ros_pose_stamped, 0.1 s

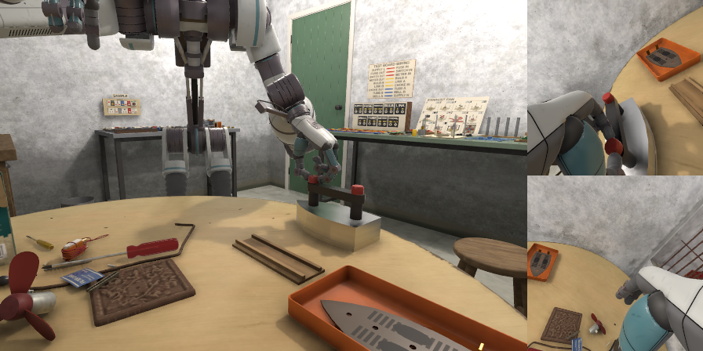R 613 -211 423, 0 0 -100, 100 0 0, 119, tips 21 -14 152, 30 130 154, 6 130 155. L 539 262 114, -1 0 -100, -83 -56 1, 10, tips 24 -36 132, 26 -79 134, 9 -54 90. Base. Camera 1236 -54 291, -95 25 -21, 25 97 0
right_pose: {position: {x: 0.6127, y: -0.2110, z: 0.4225}, orientation: {x: 0.707, y: 0.708, z: -0.001, w: 0.001}}
right_gripper: {position: 0.1190}
right_thumb: {thumb_x: 0.0213, thumb_y: -0.0136, thumb_z: 0.1519}
right_index: {index_x: 0.0300, index_y: 0.1296, index_z: 0.1536}
right_middle: {middle_x: 0.0057, middle_y: 0.1303, middle_z: 0.1545}
left_pose: {position: {x: 0.5388, y: 0.2619, z: 0.1140}, orientation: {x: 0.882, y: -0.471, z: -0.003, w: 0.002}}
left_gripper: {position: 0.0103}
left_thumb: {thumb_x: 0.0243, thumb_y: -0.0360, thumb_z: 0.1322}
left_index: {index_x: 0.0263, index_y: -0.0793, index_z: 0.1340}
left_middle: {middle_x: 0.0088, middle_y: -0.0540, middle_z: 0.0899}
base: {forward: 0.0000, left: 0.0000, turn_left: 0.000}

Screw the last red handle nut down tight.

right_pose: {position: {x: 0.6124, y: -0.2118, z: 0.4223}, orientation: {x: 0.707, y: 0.708, z: -0.001, w: 0.000}}
right_index: {index_x: 0.0300, index_y: 0.1295, index_z: 0.1536}
right_middle: {middle_x: 0.0057, middle_y: 0.1302, middle_z: 0.1545}
left_pose: {position: {x: 0.5406, y: 0.2626, z: 0.1145}, orientation: {x: 0.775, y: -0.631, z: -0.003, w: 0.001}}
left_gripper: {position: 0.0000}
left_thumb: {thumb_x: 0.0252, thumb_y: -0.0416, thumb_z: 0.1314}
left_index: {index_x: 0.0272, index_y: -0.0746, index_z: 0.1331}
left_middle: {middle_x: 0.0088, middle_y: -0.0542, middle_z: 0.0860}
base: {forward: -0.0001, left: -0.0001, turn_left: 0.000}
